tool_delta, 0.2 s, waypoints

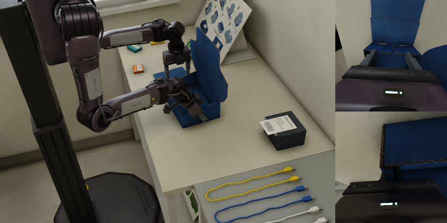R 59 1072 1225, 46 87 16, -32 0 95, 9. L -35 1009 1447, -1 100 -1, 94 1 34, 83. Base. Camera 1099, -5 64 76, 100 8 0

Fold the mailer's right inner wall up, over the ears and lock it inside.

R511497515501499500498 L504501479500500500500 B500500500
